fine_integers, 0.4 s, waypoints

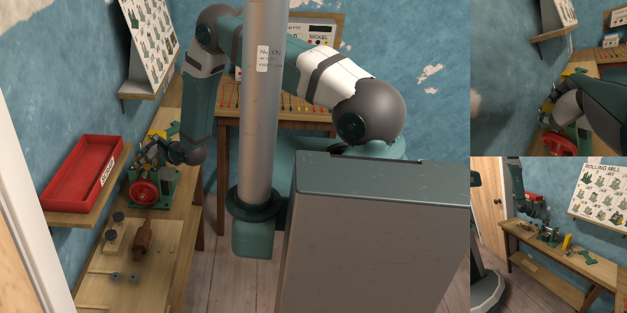R 409 536 174, -10 82 -57, 100 9 -3, 13, tips 15 27 124, 15 66 125, 6 45 63. Base. Camera -538 160 890, 81 7 -58, 11 -99 2
40911,53601,17445,-15564,-16809,-7806,1327,1497,2696,12404,1503,6570,12532,614,4477,6259,0,0,0

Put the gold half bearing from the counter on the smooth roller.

41086,53574,16976,-15268,-16846,-8344,0,2048,6900,10401,2363,2490,10328,609,4459,6325,7,0,0
